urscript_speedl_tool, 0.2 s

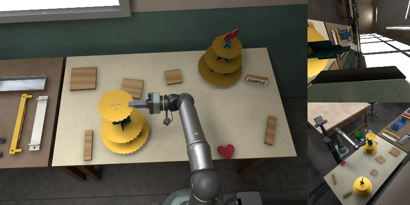R -125 977 473, -100 1 -3, -1 -100 1, 2. Base. Camera 1314, -3 90 44, 100 3 0

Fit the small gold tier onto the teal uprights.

speedl(in_tool([0.011, -0.082, 0.006, -0.02, 0.05, -0.01]), a=5)
rq_move(255)
set_base([0.000, 0.000, 0.00])
